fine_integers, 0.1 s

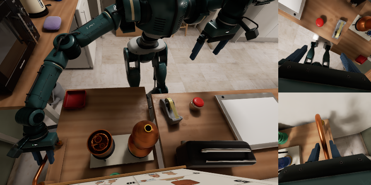R 518 -709 114, 54 -15 -83, -26 -96 1, 32. L 416 -11 420, 0 0 -100, 0 -100 0, 110. Base. Camera 688 -442 732, -48 29 -83, 37 92 10
51759,-70881,11366,28981,-3860,8938,3193,41622,-1140,42026,31410,3,-2,11000,0,0,0

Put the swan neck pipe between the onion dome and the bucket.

51744,-70880,11379,28983,-3860,8926,793,41619,-1142,42027,31410,2,-1,11000,-10,-6,0
